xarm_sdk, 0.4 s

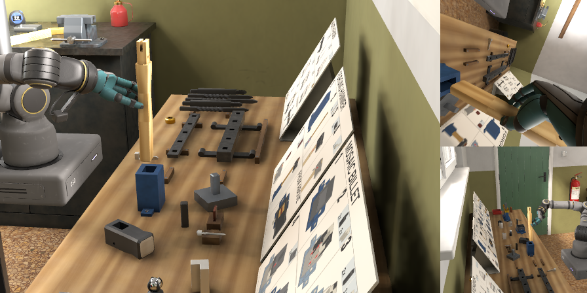R 383 -152 1018, 86 13 -50, -13 99 4, 25, tips 13 21 105, 17 57 105, 3 59 105. Camera 727 -1342 1396, -14 92 -36, 99 14 -2
arm.set_servo_cartesian([383.4, -151.7, 1018.3, 175.3, 60.0, -176.6])
arm.set_gripper_position(262)
arm.move_thumb(12.9, 20.5, 104.7)
arm.move_index(17.4, 57.3, 105.5)
arm.move_middle(3.4, 58.7, 105.3)

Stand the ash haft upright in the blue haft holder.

arm.set_servo_cartesian([382.6, -152.5, 1012.4, 176.6, 60.5, -175.7])
arm.set_gripper_position(105)
arm.move_thumb(13.9, 33.2, 101.7)
arm.move_index(17.0, 48.2, 103.2)
arm.move_middle(3.5, 55.1, 104.1)
